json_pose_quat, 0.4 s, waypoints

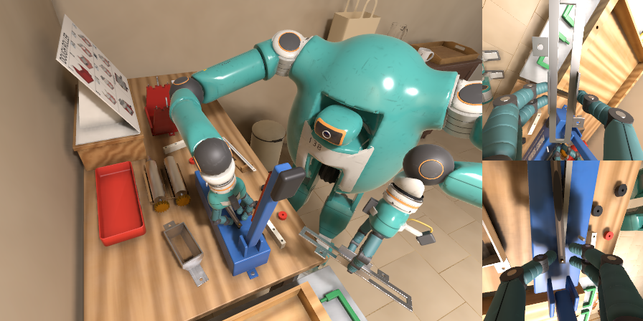R 433 -116 100, -22 13 -97, -89 38 26, 18, tips 0 -18 145, 12 17 146, -12 18 146. L 397 164 157, 40 -8 -91, 92 0 40, 39, tips 0 28 145, 12 -27 146, -12 -27 147. Base. Camera 766 90 654, -63 -39 -67, -58 81 7
{"right": {"position": [0.433, -0.116, 0.100], "rotation": [0.058, 0.543, -0.830, -0.117], "gripper": 0.018, "thumb": [0.000, -0.018, 0.145], "index": [0.012, 0.017, 0.146], "middle": [-0.012, 0.018, 0.146]}, "left": {"position": [0.397, 0.164, 0.157], "rotation": [0.172, 0.696, 0.687, 0.117], "gripper": 0.039, "thumb": [0.000, 0.028, 0.145], "index": [0.012, -0.027, 0.146], "middle": [-0.012, -0.027, 0.147]}, "base": [0.000, 0.000, 0.000]}

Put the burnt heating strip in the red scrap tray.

{"right": {"position": [0.431, -0.114, 0.089], "rotation": [0.054, 0.546, -0.828, -0.112], "gripper": 0.020, "thumb": [0.000, -0.020, 0.146], "middle": [-0.012, 0.017, 0.146]}, "left": {"position": [0.397, 0.164, 0.158], "gripper": 0.024, "thumb": [0.000, 0.011, 0.140], "index": [0.012, -0.014, 0.142], "middle": [-0.012, -0.014, 0.143]}}
